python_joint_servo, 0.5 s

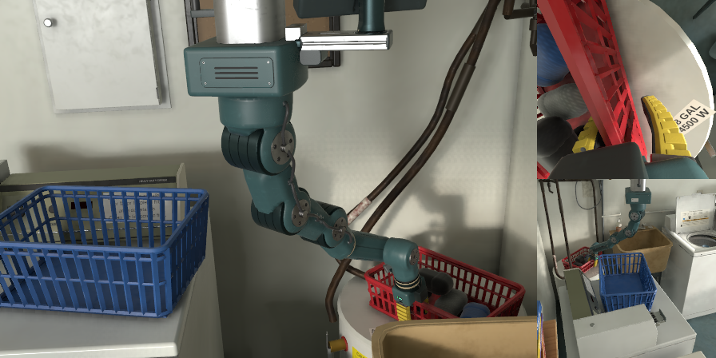R joints -65 19 24 19 -3 -46 100, 274 420 39, 16 25 -96, -53 -80 -29, 50. Torso joints 357. Base. Camera 312 -954 968, -28 89 -36, 96 28 -6
arm.servo_j([-1.131, 0.338, 0.425, 0.331, -0.053, -0.800, 1.744])
arm.gripper.move(0.050)
torso.move(0.357)
base.move(0.000, 0.000, 0.000)

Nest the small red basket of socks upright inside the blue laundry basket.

arm.servo_j([-1.133, 0.342, 0.422, 0.329, -0.060, -0.801, 1.750])
arm.gripper.move(0.000)
